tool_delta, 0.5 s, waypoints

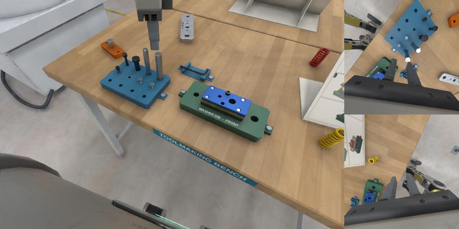R 365 189 49, 0 100 0, 8 0 -100, 27. L -43 235 398, 1 100 0, -2 0 100, 27. Base. Head 20 54. Camera 406, 0 81 58, 100 0 0

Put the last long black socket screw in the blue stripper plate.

R500500500500500500500 L618546538499501449500 B500500500
